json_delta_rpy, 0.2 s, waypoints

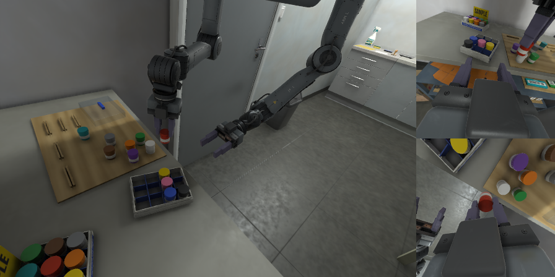R 352 -386 114, 0 0 -100, -20 -98 0, 33. L 387 -230 79, 57 -79 -21, -81 -59 0, 60. Base. Camera 876 -345 527, -76 16 -63, 9 99 14

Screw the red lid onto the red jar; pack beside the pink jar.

{"right": {"position": {"x": 18.4, "y": 29.5, "z": 1.0}, "rotation": {"roll": 0.0, "pitch": 0.0, "yaw": 25.9}, "grip": 0.00}, "left": {"position": {"x": -0.1, "y": 0.2, "z": -0.1}, "rotation": {"roll": 0.0, "pitch": -0.1, "yaw": 0.0}}, "base": {"forward": -0.1, "left": -0.1, "turn_left": 0.0}}
